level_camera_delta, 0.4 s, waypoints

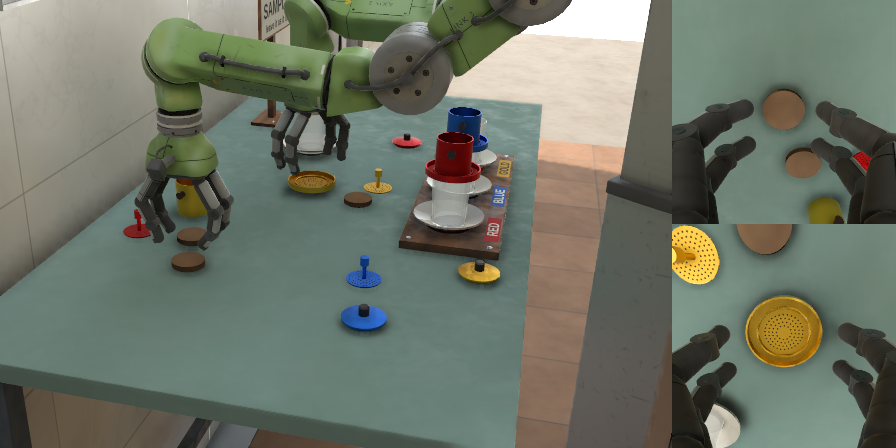R -31 500 1373, 0 100 0, -74 0 -68, 90, tips 19 -53 147, 18 53 146, -18 53 147, -18 -53 147. L -200 503 1064, 0 100 0, -97 0 26, 51, tips 19 34 146, 18 -33 146, -18 -34 146, -18 33 146. Base. Camera 557, 1 42 91, 100 -2 0

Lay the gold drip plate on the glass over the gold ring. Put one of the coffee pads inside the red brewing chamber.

R500539500500500500501t500500500i500500500m500500500r500500500 L501540500500500500501t500500500i500500500m500500500r500500500 B500500500
